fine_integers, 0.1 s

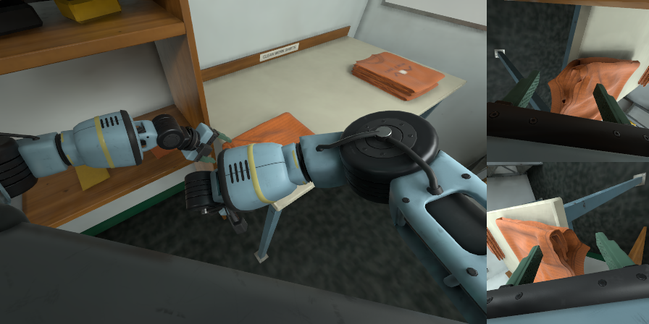R 442 38 848, 47 -47 -74, -54 52 -67, 84. L 590 186 848, 47 -47 -75, 53 -52 66, 85. Base. Head 12 52. Camera 166 15 1350, 61 12 -78, 20 -98 0
44179,3818,84797,-10505,24958,-9596,8402,59046,18641,84829,22566,9444,3512,8463,0,0,0,2018,9017

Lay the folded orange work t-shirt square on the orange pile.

44690,3334,84088,-10496,24947,-9647,8949,59473,18211,84102,22536,9428,3525,8955,-4,10,0,2033,9018
